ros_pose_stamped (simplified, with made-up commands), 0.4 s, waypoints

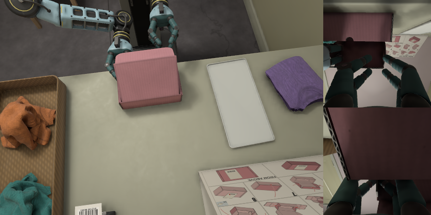R 507 -84 884, 100 -10 -1, 10 99 10, 0, tips 19 -6 131, 19 6 130, -19 6 131, -19 -6 130. L 407 80 900, 99 -1 -13, 1 100 0, 22, tips 19 20 131, 19 -19 131, -19 -20 131, -19 19 131. Base. Camera 847 30 1507, -33 2 -94, 12 99 -2
right_pose: {position: {x: 0.5074, y: -0.0838, z: 0.8835}, orientation: {x: 0.069, y: 0.706, z: -0.001, w: 0.704}}
right_gripper: {position: 0.0000}
right_thumb: {thumb_x: 0.0186, thumb_y: -0.0061, thumb_z: 0.1312}
right_index: {index_x: 0.0186, index_y: 0.0063, index_z: 0.1301}
right_middle: {middle_x: -0.0186, middle_y: 0.0064, middle_z: 0.1312}
right_ring: {ring_x: -0.0186, ring_y: -0.0062, ring_z: 0.1301}
left_pose: {position: {x: 0.4074, y: 0.0804, z: 0.9005}, orientation: {x: 0.002, y: 0.752, z: -0.005, w: 0.659}}
left_gripper: {position: 0.0224}
left_thumb: {thumb_x: 0.0189, thumb_y: 0.0197, thumb_z: 0.1312}
left_index: {index_x: 0.0186, index_y: -0.0189, index_z: 0.1309}
left_middle: {middle_x: -0.0186, middle_y: -0.0196, middle_z: 0.1314}
left_ring: {ring_x: -0.0186, ring_y: 0.0194, ring_z: 0.1314}
base: {forward: 0.0000, left: 0.0000, turn_left: 0.000}

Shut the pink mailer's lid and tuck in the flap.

right_pose: {position: {x: 0.5081, y: -0.0850, z: 0.8818}, orientation: {x: 0.069, y: 0.708, z: -0.005, w: 0.702}}
right_thumb: {thumb_x: 0.0190, thumb_y: 0.0158, thumb_z: 0.1183}
right_index: {index_x: 0.0186, index_y: -0.0258, index_z: 0.1061}
right_middle: {middle_x: -0.0186, middle_y: -0.0248, middle_z: 0.1100}
right_ring: {ring_x: -0.0186, ring_y: 0.0227, ring_z: 0.1093}
left_pose: {position: {x: 0.4155, y: 0.0398, z: 0.9530}, orientation: {x: 0.004, y: 0.849, z: 0.000, w: 0.529}}
left_gripper: {position: 0.0223}
left_thumb: {thumb_x: 0.0189, thumb_y: 0.0197, thumb_z: 0.1313}
left_index: {index_x: 0.0186, index_y: -0.0188, index_z: 0.1310}
left_middle: {middle_x: -0.0186, middle_y: -0.0195, middle_z: 0.1315}
left_ring: {ring_x: -0.0186, ring_y: 0.0193, ring_z: 0.1314}
base: {forward: 0.0001, left: 0.0000, turn_left: 0.000}
